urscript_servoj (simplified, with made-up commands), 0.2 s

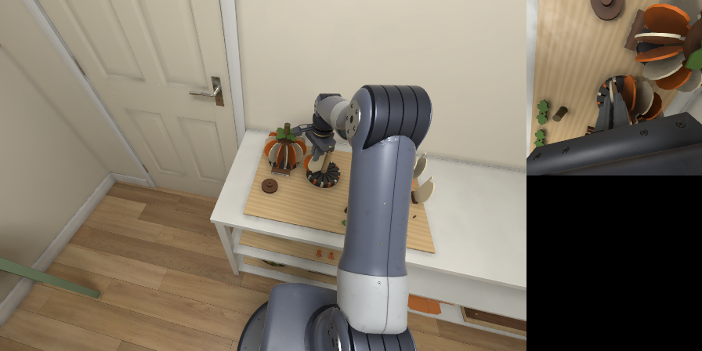R joints -11 52 65 -1 63 65, 610 108 974, 2 -1 -100, 80 60 1, 3. Torso joints 570. Base. Camera 15 171 1588, 60 14 -79, 22 -97 0
servoj([-0.1964, 0.9037, 1.1259, -0.0099, 1.0949, 1.1266])
rq_move(247)
set_torso([0.570])
set_base([0.000, 0.000, 0.0000])

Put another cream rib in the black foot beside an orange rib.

servoj([-0.1954, 0.9091, 1.1326, -0.0099, 1.0826, 1.1255])
rq_move(254)
set_base([0.000, 0.000, 0.0005])
